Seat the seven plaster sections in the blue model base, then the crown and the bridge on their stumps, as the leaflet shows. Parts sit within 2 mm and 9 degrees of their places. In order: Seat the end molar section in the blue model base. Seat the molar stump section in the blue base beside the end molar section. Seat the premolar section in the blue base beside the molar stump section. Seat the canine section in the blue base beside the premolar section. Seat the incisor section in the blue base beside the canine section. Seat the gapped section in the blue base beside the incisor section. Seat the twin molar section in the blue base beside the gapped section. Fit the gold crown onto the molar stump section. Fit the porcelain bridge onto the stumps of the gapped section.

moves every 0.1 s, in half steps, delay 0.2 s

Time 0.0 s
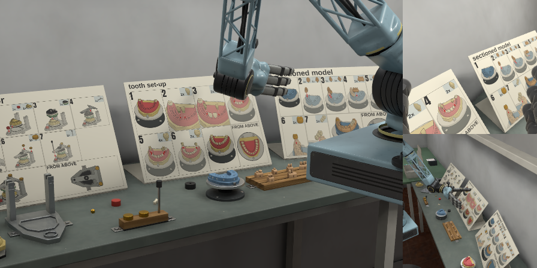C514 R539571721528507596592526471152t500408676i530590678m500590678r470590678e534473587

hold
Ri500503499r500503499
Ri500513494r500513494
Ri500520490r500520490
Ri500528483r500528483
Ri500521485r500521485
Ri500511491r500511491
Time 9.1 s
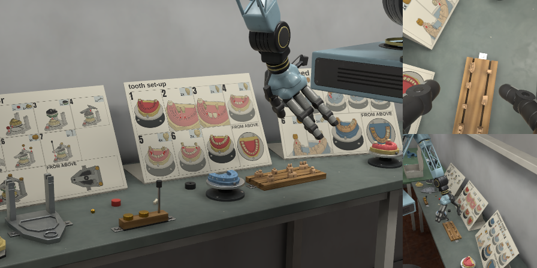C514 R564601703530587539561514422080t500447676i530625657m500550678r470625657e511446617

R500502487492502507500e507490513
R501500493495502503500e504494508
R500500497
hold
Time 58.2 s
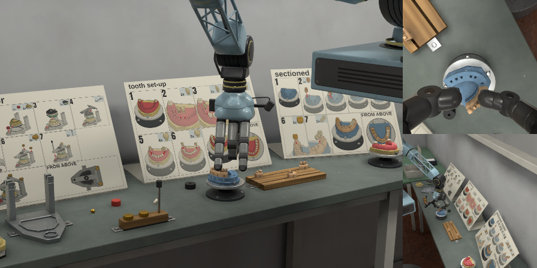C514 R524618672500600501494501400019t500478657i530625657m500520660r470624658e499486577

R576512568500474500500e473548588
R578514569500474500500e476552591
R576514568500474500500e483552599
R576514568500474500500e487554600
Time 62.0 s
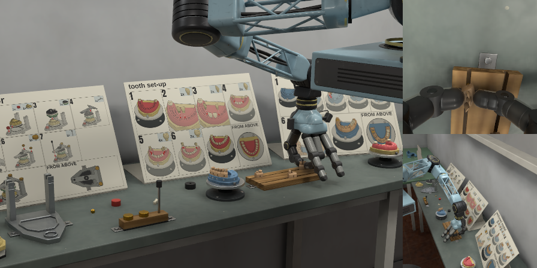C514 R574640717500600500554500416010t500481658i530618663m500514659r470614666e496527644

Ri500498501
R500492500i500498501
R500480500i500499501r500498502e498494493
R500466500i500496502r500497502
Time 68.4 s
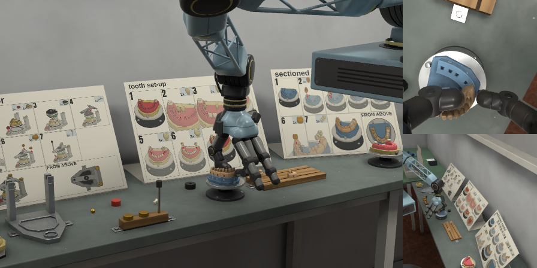C514 R519629665499600502571502429016t500479658i530619662m500518659r470620661e501503565

R500484500i500505496
R502466501500502500500i500503497
R513452510502506501500m500500501
R525446520503508502500t500498500m500502501e502468504
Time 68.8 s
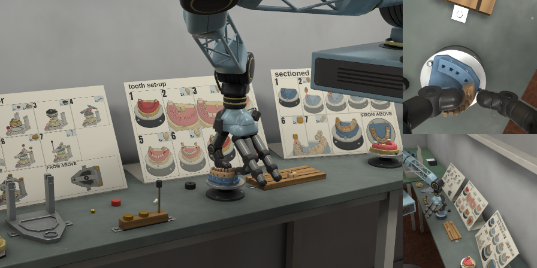C514 R519627665499600502571502429016t500479658i530623659m500518659r470625657e501502564

R550464537503508502500i500501499m500503500e489492530
R570492550502510501500e475520557
R581512559502510501500
R581518559503510502500
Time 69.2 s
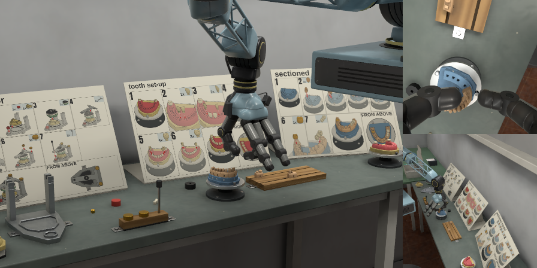C514 R527618670497600504566505425019t500477658i530624657m500520660r470625657e501496567

R578520557503510502500e472544587
R578522557502510501500e475552590
R579522558503510502500e480556596
R578524557503510502500
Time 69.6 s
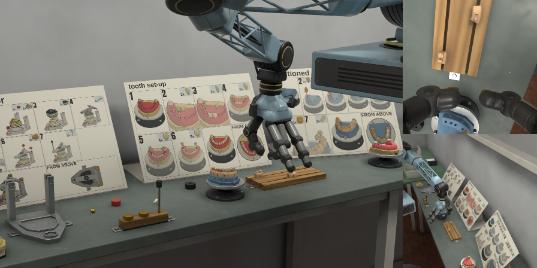C514 R544622683496600506560507421021t500477658i530624657m500521660r470625657e495505585

R570528550503510502500
R560534543502510501500e496554582
R536534526502506501500
R511530509
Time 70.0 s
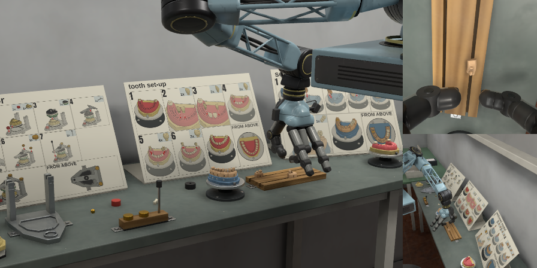C514 R560628694495600508554509416021t500477658i530624657m500521660r470625657e492516607

R501518498503502500500
hold
R500500500
hold
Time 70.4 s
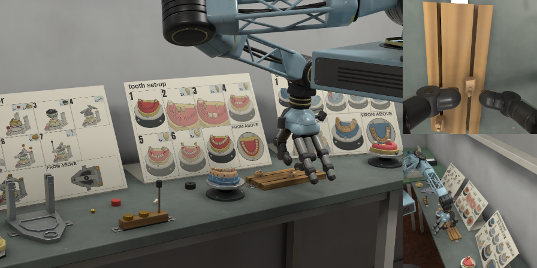C514 R563634696495599509552511415021t500477658i530624657m500521660r470625657e492523613

hold
R498508499
R498518499
R500522500
R500522500
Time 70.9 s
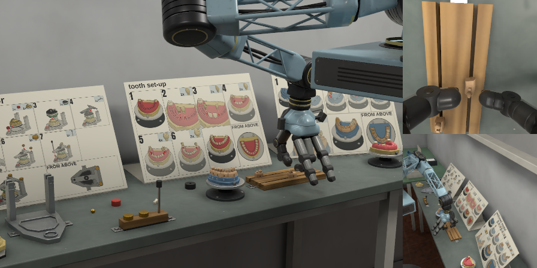C514 R563635697495599509552511415021t500477658i530624657m500521660r470625657e492524613

R500520500
R500514500
hold
hold
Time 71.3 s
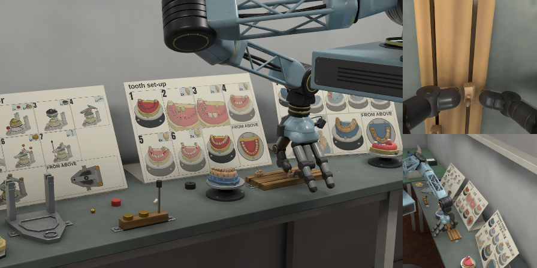C514 R563639697495599509552511415021t500477658i530624657m500521660r470625657e492526613

Rt500503500m500499500
Rt500506500m500495500
hold
Rm500495500
Rt500503500m500495500
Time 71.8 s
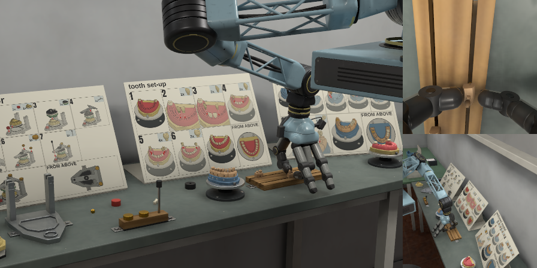C514 R563640697495599509552511415013t500481658i530624657m500518660r470625657e492527613

Rt500503500m500495500
Rt500498500m500495500
Rt500500499m500498499
Rt500502498i500495504m500496497r500497502
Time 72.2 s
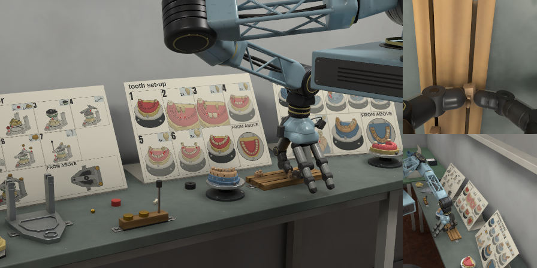C514 R563639697495599509552511415008t500483659i530624657m500514660r470625657e492527613

Rt500505497i500493506m500494496r500493506
Ri500492506r500493506
Rt500506497i500492506m500493496r500492506
Ri500492506r500492506
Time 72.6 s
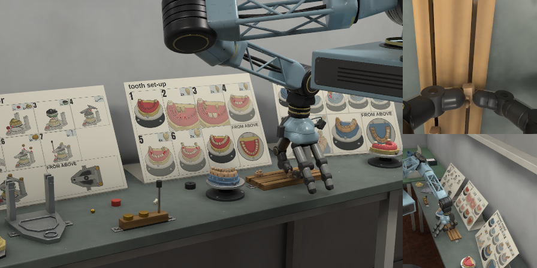C514 R563640696495599509552511415008t500482658i530618662m500513660r470619662e492527613

Ri500492505r500492506
Ri500492505r500492505
Ri500492505r500492505
R500492500i500492505
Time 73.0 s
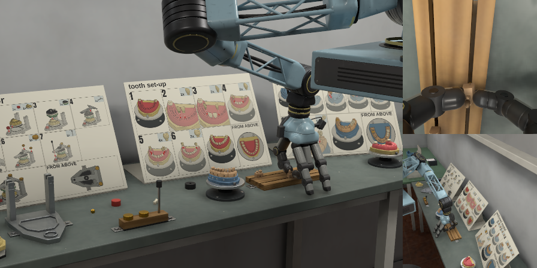C514 R563640697495599509552511415008t500482658i530609668m500514660r470611668e492527613

R500482500500498500500i500492505r500494503e500492497
R500468500500492500500i500492504e501492493
R500458500498484499500r500495502
R492450497498474499500r500495502
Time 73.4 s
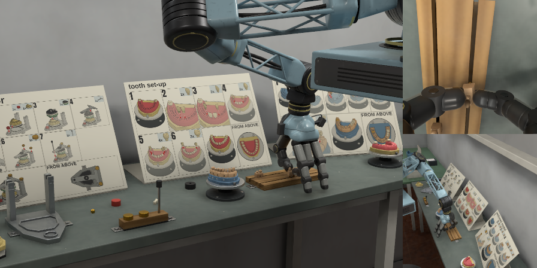C514 R563637696495599509553511416008t500482658i530600674m500514660r470602673e492526613

R483448492498468499500i500498501r500495502
R468456482498464499500
R453470473498464499500e504486434
R443480465498464499500e507490421
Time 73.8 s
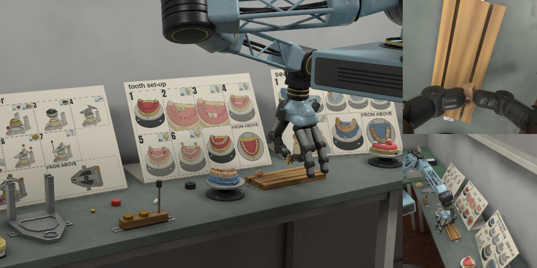C514 R559625694494600507572509431008t500482658i530595676m500514660r470596675e492520606

R440482463500464500500e509486418
R439484461500466500500e514484424
R439484461497466500500e513484426
R437486463497464500500e514482432
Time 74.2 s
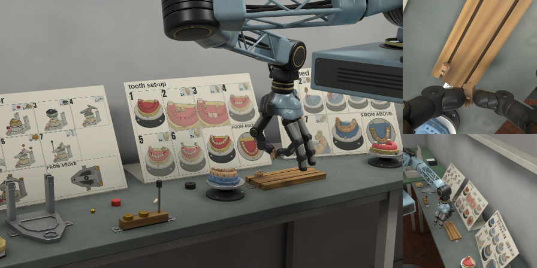C514 R546621686493600505588508452008t500482658i530595676m500514660r470596676e494517589

R439490464499464502500e515486436
R440492463499466502500e517490437
R439496461499466502500
R439500464499464502500
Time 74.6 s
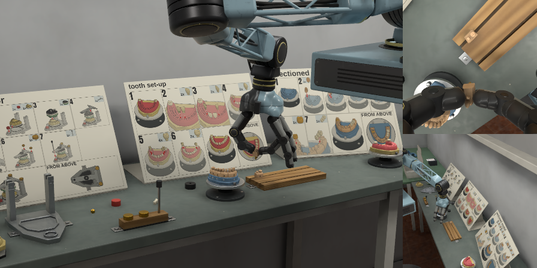C514 R534619679493600503596508474008t500482658i530595676m500514660r470596676e496515578

R446504468499466502500
R466518478499472502500
R485530490502480501500e507532488
R494530498502490501500e504532498
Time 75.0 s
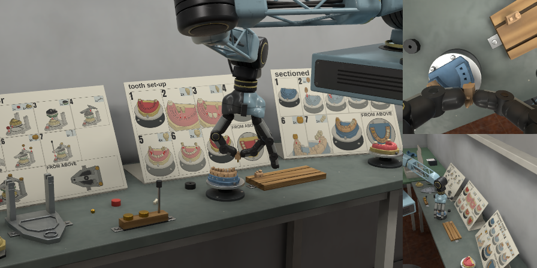C514 R522620671492600500600508502008t500482658i530595676m500514660r470596676e501515565

R498524499e502522501
R503514500
R502504501
hold
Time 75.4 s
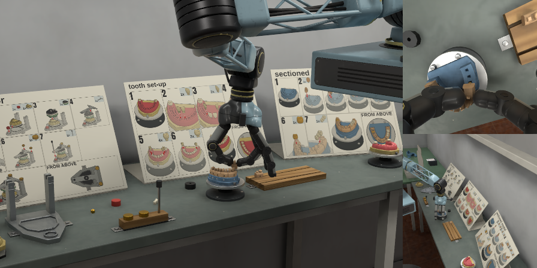C514 R521625671492600500599508506008t500482658i530595676m500514660r470596676e501520564

hold
R500500497
R501502496
R501504496
R501504498
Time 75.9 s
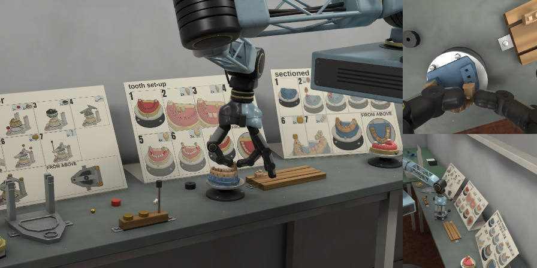C514 R521626670491600500599509506008t500482658i530595676m500514660r470596676e501520564

R500504500
R500504500
R501506498
R501510498
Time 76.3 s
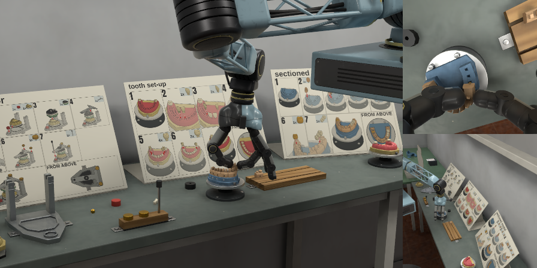C514 R521626670491600500599509506008t500482658i530595676m500514660r470596676e501520564

hold
hold
hold
R500504500
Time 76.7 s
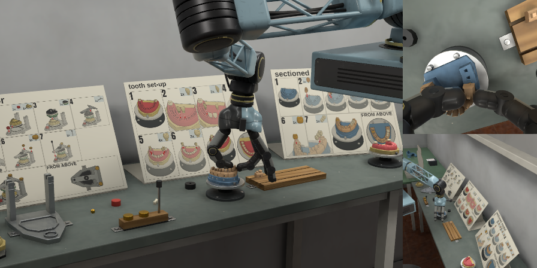C514 R521628670491600500599509506008t500482658i530595676m500514660r470596676e501521564

R500506500
R500508500
R500506500
hold
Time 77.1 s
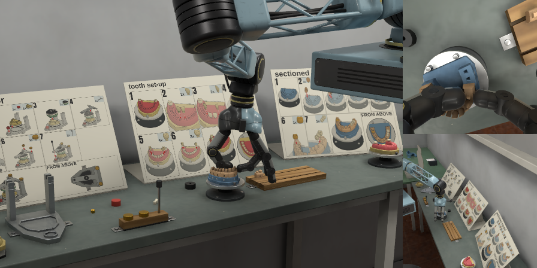C514 R521629670491600500599509506008t500482658i530595676m500514660r470596676e501521564

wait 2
R500502500t500504498m500494497
Rt500501499m500498499
Rt500499500m500501500
hold
R500500500t500499500
Rt500498500m500502500
Rt500497500m500503500
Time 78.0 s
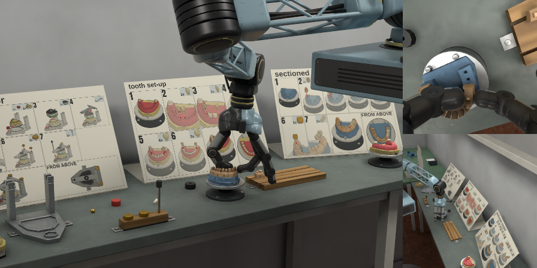C514 R521629670491600500599509506010t500482658i530595676m500515660r470596676e501522564

hold
Rt500499500i500514492m500502500r500514493
Ri500517491r500518490
Ri500515491
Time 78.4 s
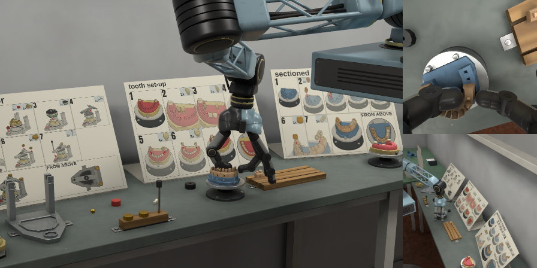C514 R521629670491600500599509506015t500479658i530595676m500517660r470596676e501521564

hold
Ri500503498
hold
hold
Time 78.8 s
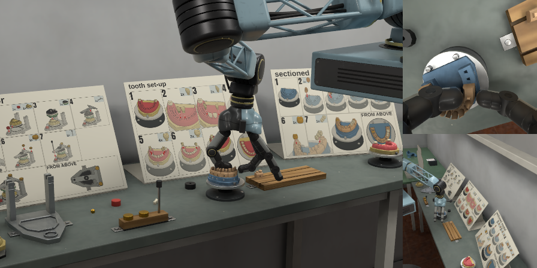C514 R521629670491600500599509506015t500479657i530612666m500518660r470613666e501521564

R502482501500504500500
R502464501500512500500t500500501
R503454502500522500500i500504497r500505497e500460500
R507456508498532499500t500498500i500508494m500502500r500508494e496462505
R514470521498536499500i500509493m500503501r500508494
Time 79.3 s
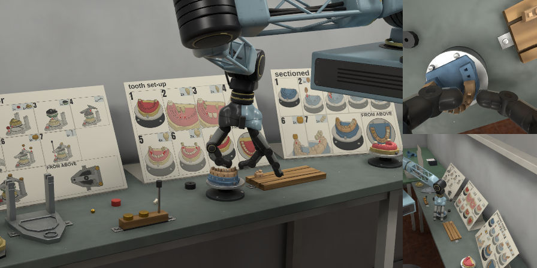C514 R521624670491600501600509500015t500479658i530613666m500518660r470614666e501516564

R522486533498538499500t500498500i500507494r500505495
R528498542500538497500m500502500
R531502545500538497500r500505496
R531506545500536500500i500502498r500503497e482506555
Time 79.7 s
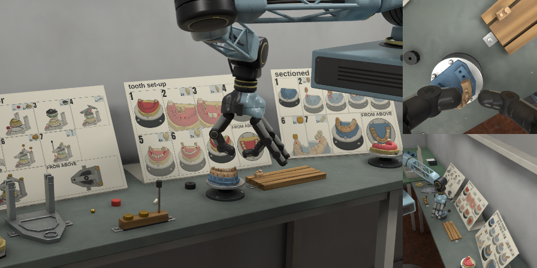C514 R524619674492600502597508476019t500478658i530622660m500520660r470620661e499511568

R529512544500536500500e480512553
R530518542500538497500r500505496e485510552
R528520542501538498500r500503497e488512554
R528524542501536498500
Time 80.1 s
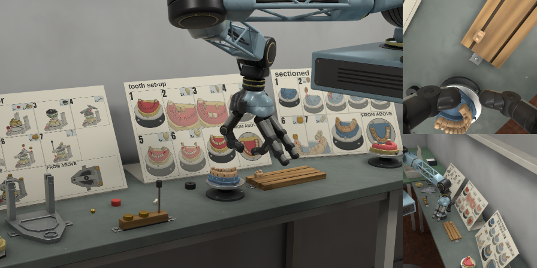C514 R531620684493600503586507450021t500477658i530624657m500521660r470619662e495512581

R529528538501536498500r500505496
R522526533500536500500
R519528528502534501500
R512532517503528500500r500505496e498518522
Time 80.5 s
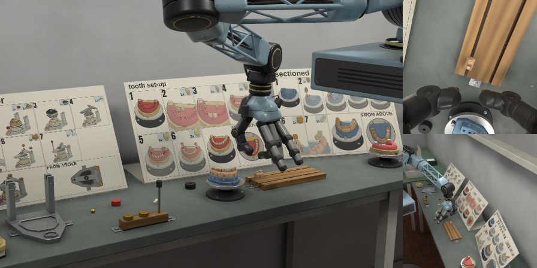C514 R537625693496600505569506428021t500477658i530625657m500521660r470618663e493514593

R506534505501520498500e499522504
R502522501500510500500r500502498
R500508500500504500500
hold
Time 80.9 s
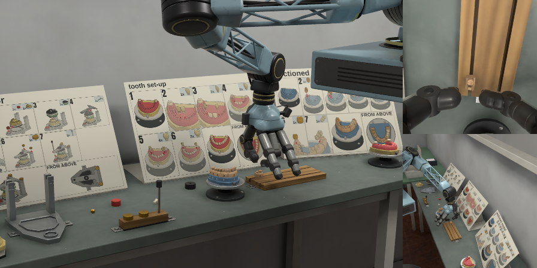C514 R539632697497600506552507415021t500477658i530625657m500521660r470624657e492517599

hold
R500508500
R500518500500502500500
R500522500
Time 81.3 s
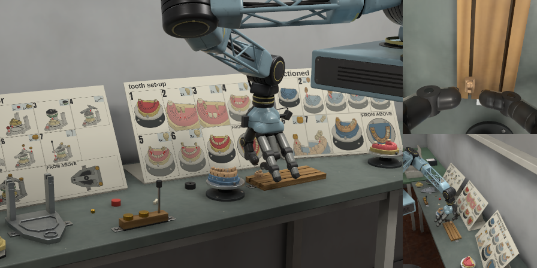C514 R539633696497600506550507414021t500477658i530625657m500521660r470625657e492518599

R500522500
R503518500
R502514501
hold
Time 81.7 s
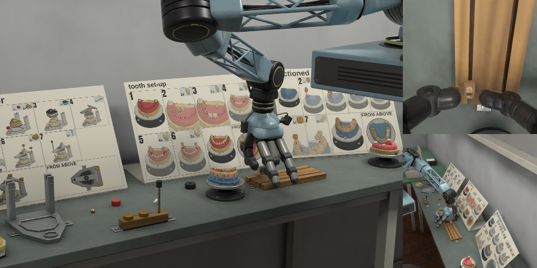C514 R539637696497600506550507413021t500477658i530625657m500521660r470625657e492520600

R500502500
Rt500502500m500498500
Rt500505500m500495500
hold
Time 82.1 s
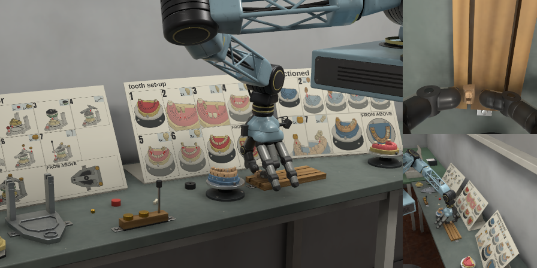C514 R539639696497600506550507413021t500477658i530625657m500521660r470625657e492521600

Rt500504500m500495500
Rt500503500m500495500
Rt500503500m500495500
Rt500504500m500495500
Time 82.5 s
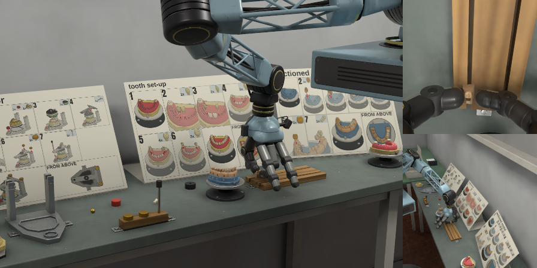C514 R539639696497600506550507413011t500482658i530625657m500516660r470625657e492521600

Rt500500499m500499499r500499501
Rt500501498i500496503m500496497r500496504
Rt500503496i500493506m500493495r500493506
Rt500504497i500493506r500493506
Ri500492506m500492496r500492506
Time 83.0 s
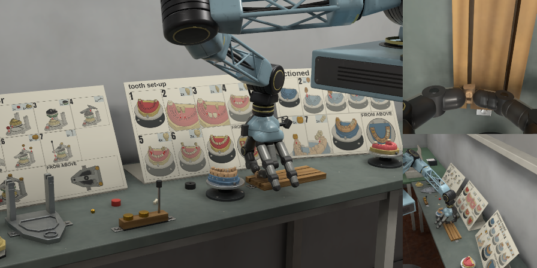C514 R539639696497600506550507413008t500482658i530624657m500514660r470624658e492521600

Rt500505498i500492506r500492506
Ri500492505r500492506
Ri500492505r500492505
R500498500i500492505r500492505
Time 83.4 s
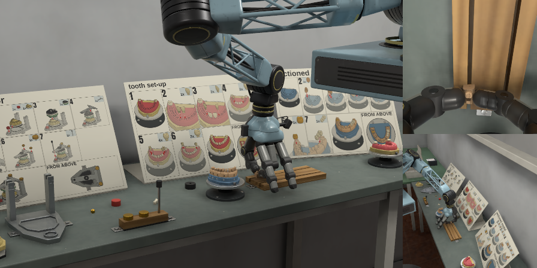C514 R539639696497600506550507413008t500482658i530614665m500513660r470615665e492521600

R500490500i500492505r500493504
R500480500500498500500i500492505r500493504e501494496
R500472500500486500500i500491504r500494503
R500466500500474500500
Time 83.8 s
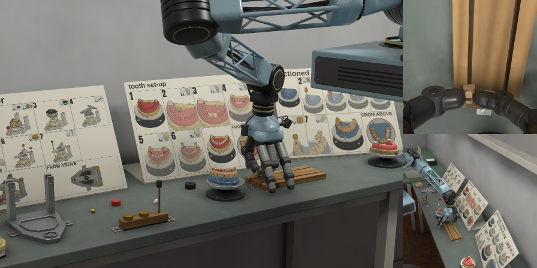C514 R539638696497600506550507414008t500482658i530604672m500513660r470604672e492520600

R500462500498466499500i500495502r500496502
R498462499498464499500r500496502
R494464495498464499500e502498481
R492468491498464499500
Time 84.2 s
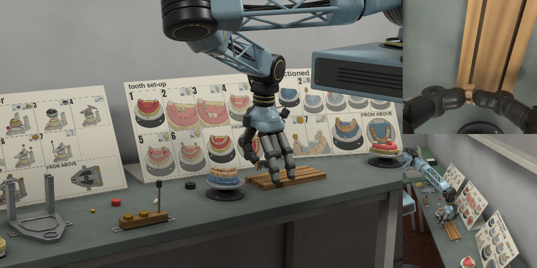C514 R539630696496600505566506425008t500482658i530595675m500513660r470599675e492518597

R487472487498464499500
R484474485498464499500
R481478479498464499500
R477480477500464500500e507498459
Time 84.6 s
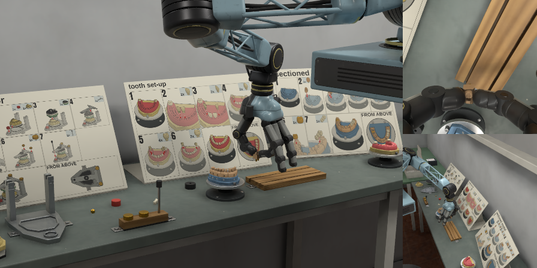C514 R537624695496600504582505443008t500482658i530595676m500513660r470596676e493518594

R474484474500464500500e509502456
R474486472498464499500e510500459
R473490473498464499500e510500462
R476496476499464502500e509506463
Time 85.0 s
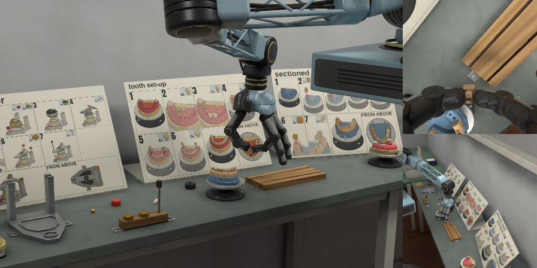C514 R533620689496600503595504468008t500482658i530595676m500513660r470596676e494517585

R474496474499464502500
R474498472499464502500
R473500473499462502500
R474500474498464499500
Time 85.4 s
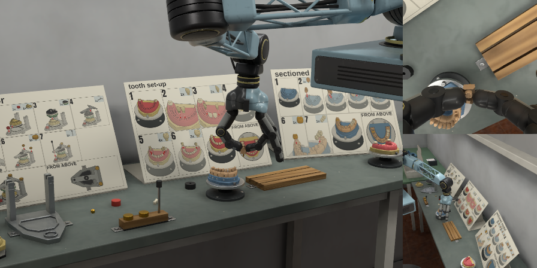C514 R527618684496600501600504495008t500482658i530595676m500513660r470596676e497517577

R477502477498466499500e511514470
R481506479499466502500
R488518486499468502500
R493528492499472502500
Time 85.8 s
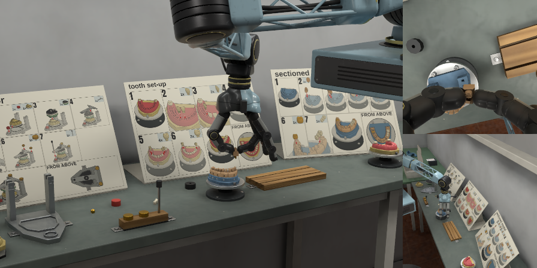C514 R521619677496600499597504525008t500482658i530595676m500513660r470596676e499520569

R497530498499482502500
R500524500
R502514501
hold
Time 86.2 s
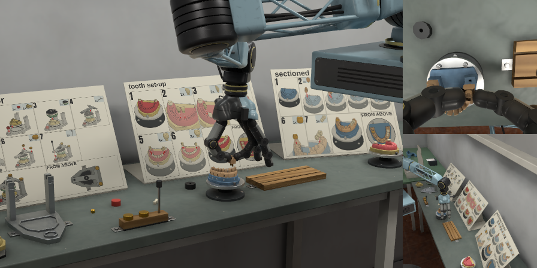C514 R519624676496600498591505542008t500482658i530595676m500513660r470596676e500524568

hold
hold
R501500498
hold
R501502498
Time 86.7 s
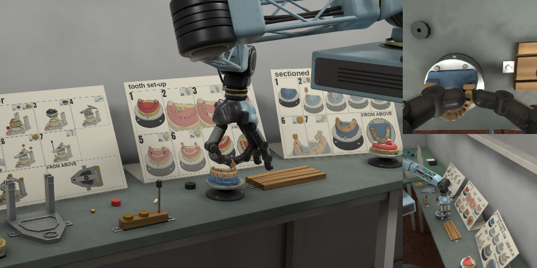C514 R519625676496600498591505541008t500482658i530595676m500513660r470596676e500524569

R501504498
hold
R501504498
R500506500
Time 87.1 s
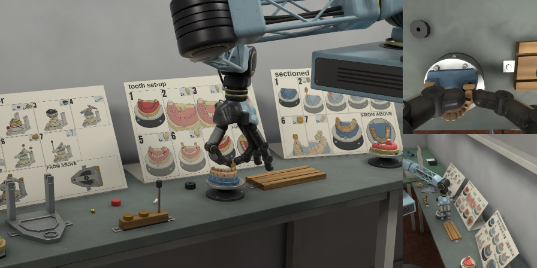C514 R519626675496600498591505541008t500482658i530595676m500513660r470596676e500525568

R500510500
hold
hold
hold
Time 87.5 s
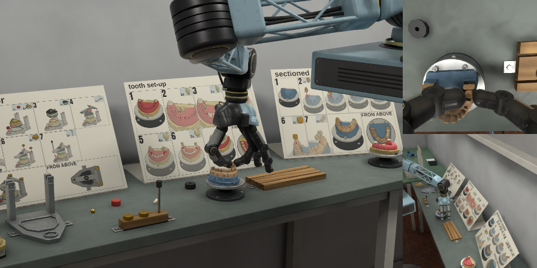C514 R519627675496600498591505541008t500482658i530595676m500514660r470596676e500525568

R500502500
R500506500
R500508500
R500506500
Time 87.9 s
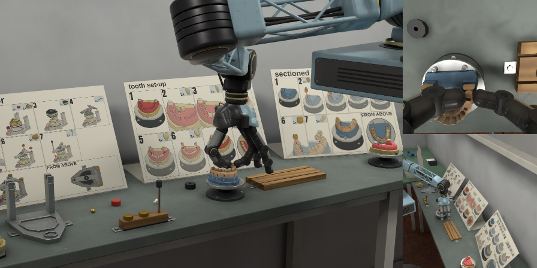C514 R519628675496600498591505541008t500482658i530595676m500514660r470596676e500525568

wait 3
R500500500t500503499m500494497r500499500
Rt500501499m500498499
Rt500499500m500501500r500501500
Rr500501500
Rt500498500m500501500
Rm500502500
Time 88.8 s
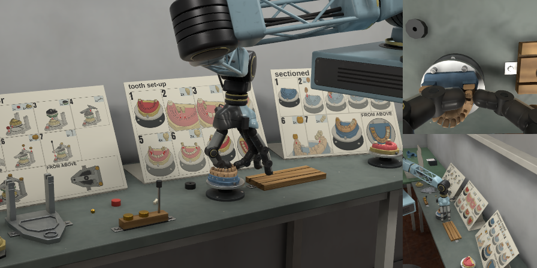C514 R519629675496600498591505541009t500482658i530595676m500514660r470596676e500526569

Rt500497500m500503500
Rt500498500m500503500
Ri500504498r500503498
hold
Rm500501500
